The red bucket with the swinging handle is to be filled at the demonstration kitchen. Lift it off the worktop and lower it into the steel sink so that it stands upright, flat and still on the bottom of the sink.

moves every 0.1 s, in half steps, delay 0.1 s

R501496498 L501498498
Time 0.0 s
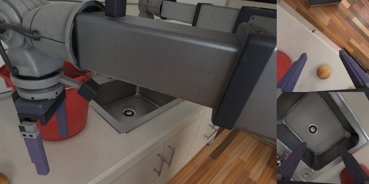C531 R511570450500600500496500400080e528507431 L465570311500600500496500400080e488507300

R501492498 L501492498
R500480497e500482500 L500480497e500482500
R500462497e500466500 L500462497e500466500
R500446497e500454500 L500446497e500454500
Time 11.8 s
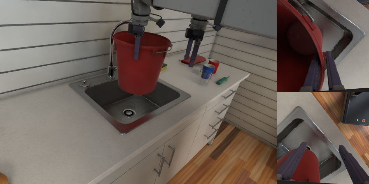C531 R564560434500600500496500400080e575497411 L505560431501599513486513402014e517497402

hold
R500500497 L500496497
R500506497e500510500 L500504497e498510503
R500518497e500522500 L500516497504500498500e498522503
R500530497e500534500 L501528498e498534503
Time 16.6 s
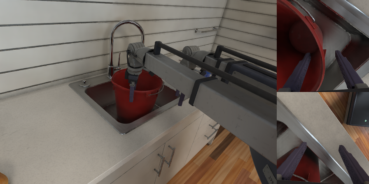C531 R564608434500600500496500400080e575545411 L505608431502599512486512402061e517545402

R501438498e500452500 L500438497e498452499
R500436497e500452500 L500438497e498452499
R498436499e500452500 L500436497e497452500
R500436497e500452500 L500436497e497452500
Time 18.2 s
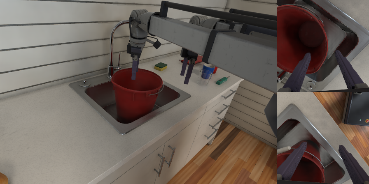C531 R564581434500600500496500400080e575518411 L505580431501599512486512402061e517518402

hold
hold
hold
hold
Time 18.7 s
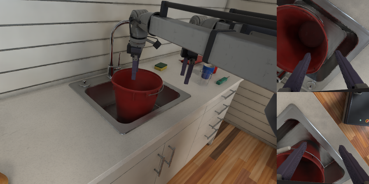C531 R564581434500600500496500400080e575518411 L505580431501599512486512402061e517518402

done
